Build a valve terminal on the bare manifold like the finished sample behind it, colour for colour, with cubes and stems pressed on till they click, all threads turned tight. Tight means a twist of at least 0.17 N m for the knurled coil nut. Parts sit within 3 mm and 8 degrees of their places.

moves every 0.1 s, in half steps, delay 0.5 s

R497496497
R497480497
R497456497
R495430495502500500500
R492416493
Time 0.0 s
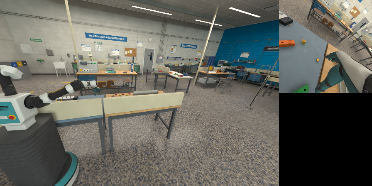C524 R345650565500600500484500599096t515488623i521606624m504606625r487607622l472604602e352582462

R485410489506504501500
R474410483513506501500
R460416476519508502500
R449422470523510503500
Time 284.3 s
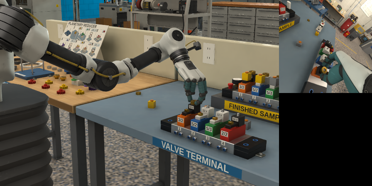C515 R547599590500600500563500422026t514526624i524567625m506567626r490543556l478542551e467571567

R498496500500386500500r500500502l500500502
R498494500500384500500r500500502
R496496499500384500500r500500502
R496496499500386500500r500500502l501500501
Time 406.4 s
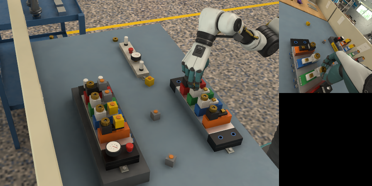C539 R559688488501600499450500414015t514530624i525561625m506560625r490543556l478542551e632675541

R504496499502534500500t506526490i496483493
R504496499500534500500
R504498499500534500500
R504498499500532502500
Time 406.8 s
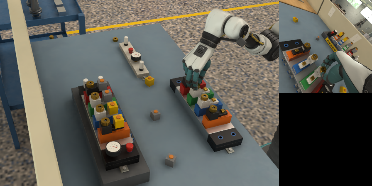C539 R559688488500600499428500430015t514530624i525561625m506560625r490543556l478542551e636678538

R504498499502532500500
R504498499502534500500
R504496499500534500500
R504498497500534500500
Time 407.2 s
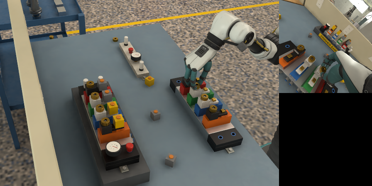C539 R559688488500600499413500450015t515530624i525561625m506560625r490543556l478542551e640679534

R504498499500534500500
R504496499500534500500
R504498497500532500500t507527489
R504498497502532500500
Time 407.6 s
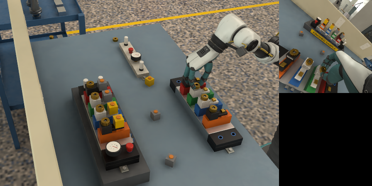C539 R559688488500600499404500472015t515530624i525561625m506560625r490543556l478542551e643679529

R504496497500534500500
R504498497500534500500
R504498497500534500500
R504496497500534500500
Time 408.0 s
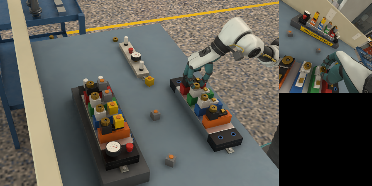C539 R559688488500600499400500496015t515530624i525561625m506560625r490543556l478542551e645678525

R504496497500534500500
R504498497500538500500
R504498497500560500500
R504498497500584498500
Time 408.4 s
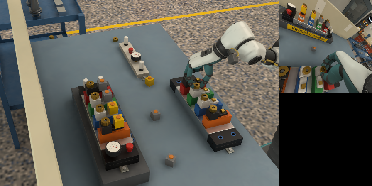C539 R560688488500600499401500517015t516530624i525561625m506560625r490543556l478542551e646676520

R503498495500592498500
R501498496500588500500
R502498498500578500500
R502498498500564500500
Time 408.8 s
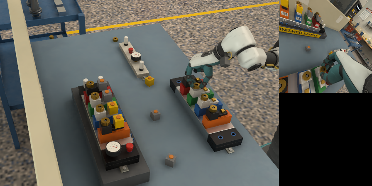C539 R560688488499600500411500546015t516531624i525561625m506560625r490543556l478542551e645672516

R502498498500550498500
R502496500498528498500
Rt506526490i495481492
hold
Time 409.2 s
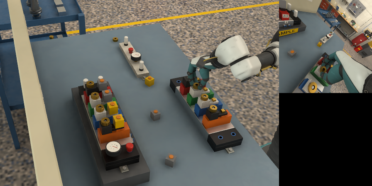C539 R560688488499600500455499589015t516531624i525562625m506561625r490543556l478542551e639658509

hold
R502498498500494500500t503517494i499487495m500493497
R502498498500486500500t500504499i501497499m500499499
R502498498498468500500t498499500i501501500m500502500
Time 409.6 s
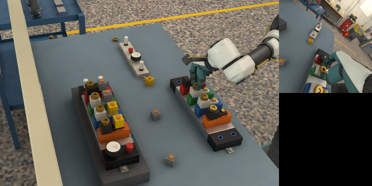C539 R560688488500600501482499598015t516531624i525562625m506561625r490543556l478542551e632642506

R500498500498450500500t498496500i500503500m500504500
R502498500500440500500t499494500i499505500m500507500r500500501l500500501
R504496499500430500500t499494500i499505500m500507500r500499504l501498503
R504496501500416500500t499498500i500502500l501497504
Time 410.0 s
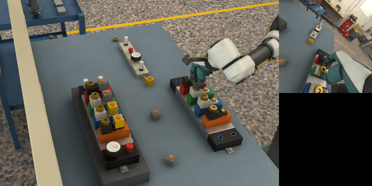C539 R560688488500600501480499598016t518531624i524563625m506560625r490543556l478542551e633643506

R504496501500402500500m500501500r500498506l500499504
R505496503500396500500r500500504l500500503
R502496502500394500500r500500503l500500503
R502496502500394502500r500500502
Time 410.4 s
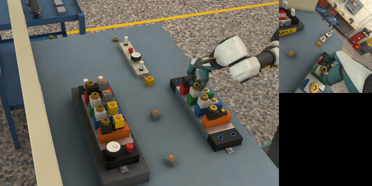C539 R560688487500600500453500588024t516527624i524567626m506566625r490543556l478542551e638657509

R502496500500394502500r500500502l500500502
R502496502500392502500
R502496502500394500500r500499501l501500501
R502496502500394500500r500499501
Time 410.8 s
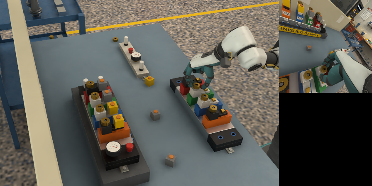C539 R560688488501600500405501532030t516524624i524569626m506569625r490541563l478540557e645672516

R502496500500392498500
R502496500500392498500l500499500
R500496500500394498500
R500496502500396498500
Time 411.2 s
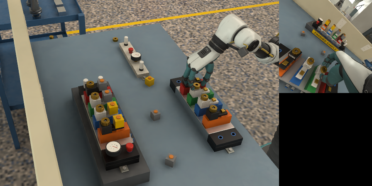C539 R560688488499600500409500458029t516525624i524569626m506569625r490541565l478540559e643680529

R502494502500400498500
R502494500498414500500
R502494500498426500500
R502496502500438500500
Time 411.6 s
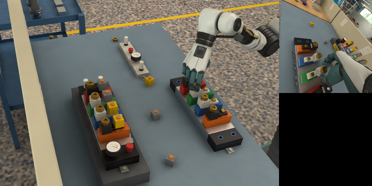C539 R560688488499600501464500407029t516525624i524569626m506569625r490540566l479539559e632675541

R504494499500458500500
R504496499500474500500
R504496501500482500500
R502496502500482502500
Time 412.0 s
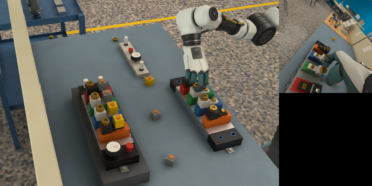C539 R559688488500600500530500404029t516525624i524569626m506569625r490540566l479539559e622661539

R502496500500482502500
R502496500500482500500
R506496501500486500500e488416480
hold
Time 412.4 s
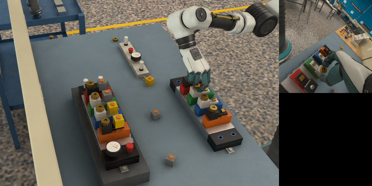C539 R559688488500600500555500417029t516525624i524569626m506569625r490540566l479539559e617648532

hold
hold
hold
R508496501t499504501i500494500m500495500e498516500
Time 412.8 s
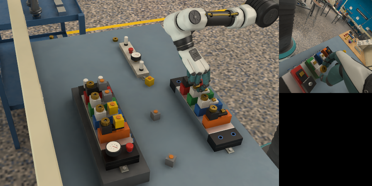C539 R559689488500600500565500424029t516525624i524569626m506569625r490540566l479539559e615636528

Re504536509
R508496501500510500500t500504500i500494500m500495500
R509496503500522500500i500498499m500499499
R507496503500526500500t501506498i499497499m500498499r500500499
R507496503500526500500t501511497i499495498m500496498r500500497l501501498
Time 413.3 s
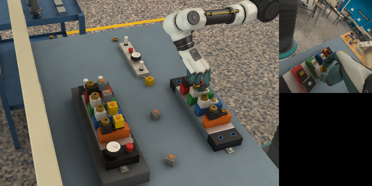C539 R559688488500600500567500426029t516525624i524569626m506569625r490540566l479539559e615631527

R504494501500528500500t501513496i499493498m500494498
R504496499500534500500r500500497l501500497
R504494499500552500500t503512497m500493498r500500497l500500498
R506494499500572500500l500500498
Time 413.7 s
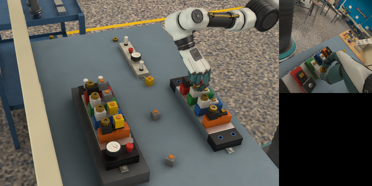C539 R559688488500600500561500421020t515528625i524563626m506564625r490540566l479539559e616643530

R506496499500588500500r500500497l500500498
R506496499500598500500l500501498
R506496499500606500500r500501497l500501498
R506496499500610502500
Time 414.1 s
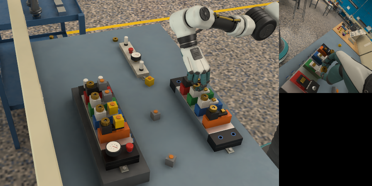C539 R560688488500600500546500411018t514531624i524562625m506564625r490540563l479540557e619654535

R506496499500610502500m500493497r499501498l500501498
R504496499500610500500
R504496499500612500500
R504496497502612500500i498493498r500502499
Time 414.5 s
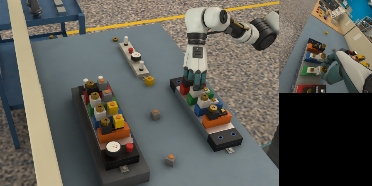C539 R560688488500600500486500401017t514531624i524562625m506564625r491540559l479540554e627670543

R504494497504612499500
R504494497504610499500
R504496499502610500500
R504496499502612500500
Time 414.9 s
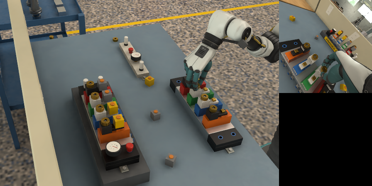C539 R560688488500600499420500439017t515531624i524563625m506564625r490541557l478541552e639680536

R504494499502606500500
R504494499502594500500
R504494499502586500500
R504494499502574500500
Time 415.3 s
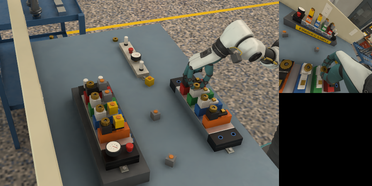C539 R560688488500600499401501514017t516531624i524563625m506564625r490543556l478541551e646676521

R504494499500564500500
R504494499500546500500
R504494501500522500500t500511497
hold
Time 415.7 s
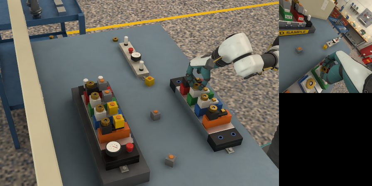C539 R560688488500600499430501572017t516531624i524563625m506563625r490543556l478541551e641663511

hold
R504494501500494500500t500509498i499495499m500495498
R504494499500486500500t500503499i500498499m500498499
R506494499500468500500t500499500i500501500m500501500
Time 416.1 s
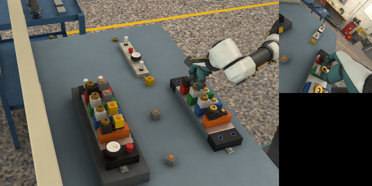C539 R560688487500600500477500597017t516531624i524563625m506563625r490543556l478541551e633645506

R506494499498448500500t500497500i500503500m500503500
R504496501500438502500t500496500i500504500m500504500
R504498499500424502500
R504498499500408500500r500499501l500499501
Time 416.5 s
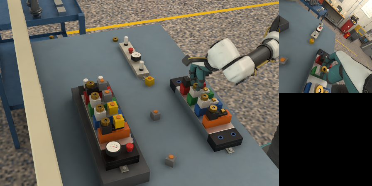C539 R559688488500600500478500598018t516530624i524563625m506563625r490543556l478541551e633644506

R504498501500400500500t499499500r500497503l500499504
R503496504500396500500t499499500r500498506l500499503
R502496502500394502500t499499500l501498503
R502496502500394502500r500500503l501498503
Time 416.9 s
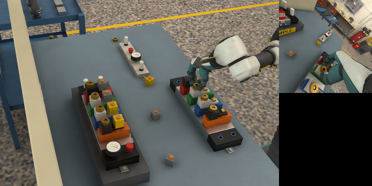C539 R560688488500600500449500586024t516528624i524567626m506566625r490543556l478541551e638658509

R504496501500394502500m500501500r500500502l501499503
R504496501500394500500r500500502
R502496500500394500500r500500502l500500502
R502496500500394500500r500500502
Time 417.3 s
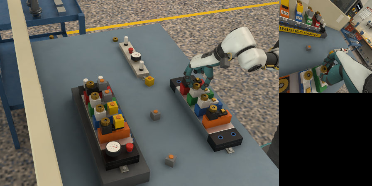C539 R560688487501600500409501542027t516526624i524568625m506568625r490541558l478540554e645674517

R502496502500394500500r500500502
R502496502500396498500l500501501
R502496502500394498500
R500494502500394498500
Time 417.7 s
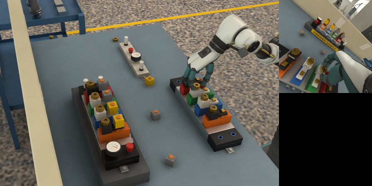C539 R560688488500600500408500460028t515525624i524568625m506569625r490540563l479539558e643680531

R500494502500404498500
R502494500500416498500
R504496499500426500500
R504494499498442500500
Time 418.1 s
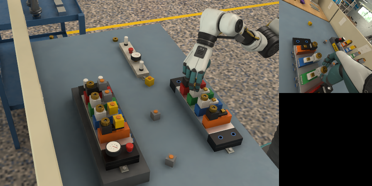C539 R560689488499600501461500408028t515525624i524568625m506569625r490540566l478539559e631675542

R504496501500458500500
R502496502500468500500
R502496500500470502500
R506494499500476502500
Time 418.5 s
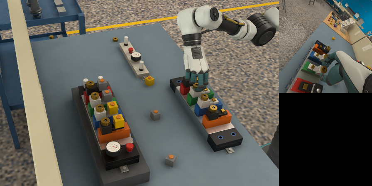C539 R560689488500600501528500404028t515525624i524568625m506569625r490540566l478539560e621660538

R508494501
hold
hold
hold
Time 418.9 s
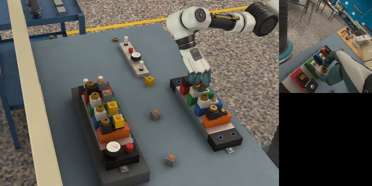C539 R559689488500600500559500419028t515525624i524568625m506569625r490540566l478539560e617645531

hold
hold
Rt500504500i500495500m500495500
hold
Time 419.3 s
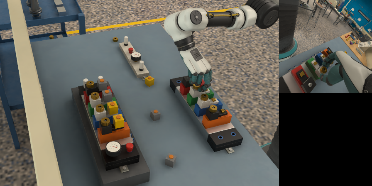C539 R560688488500600500567500426028t515525624i524568625m506569625r490540566l478539560e615637528

Rt500504500i500494500m500495500
Rt500504500m500496500
Rt500502499i499498499m500499499
Rt501508498i499496499m500497499r500500498l501500498
Rt501513496i499494498m500495498r500500497
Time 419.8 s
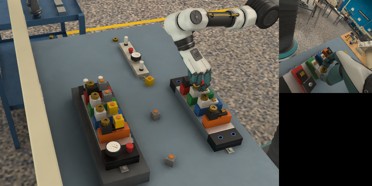C539 R559688488500600500567500426024t515527624i524566626m506566625r490540566l478539560e615637528

R504496501t501513496r500500497l501500497
R504496499500506500500t501514497i499493498m499493498r500500497
R504496499500516500500t501513497r500500497l500500498
R506496501500524500500r500500497l500500498
R506496501500528500500t501513496r500500497l500500498
R504496501500528500500
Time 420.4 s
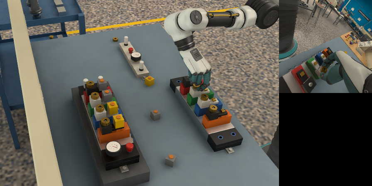C539 R559688488500600500567500426018t515530624i524562625m507564625r490540564l479539558e615637528

R504496499500528500500r500501497l500501498
R504496499500542500500
R506496501500564500500
R506496501500578500500m500494497r499501499l500501498
